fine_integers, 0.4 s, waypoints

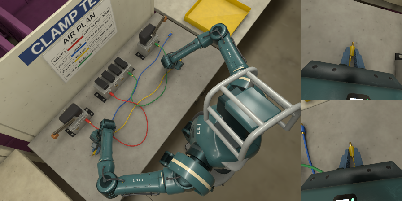R 454 -349 17, -3 -63 -77, -100 4 0, 14. L 485 389 16, 3 65 -76, 100 -4 0, 14. Base. Camera 145 322 1213, 22 -27 -94, -79 -62 -1
45378,-34946,1728,17828,-18554,6352,1414,48550,38897,1633,-18488,-17779,-6889,1411,0,0,0

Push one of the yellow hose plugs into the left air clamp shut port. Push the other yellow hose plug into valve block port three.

46065,-33322,5907,20093,-16682,7161,10,48873,38822,3465,-20580,-16071,-7561,8,6,2,0
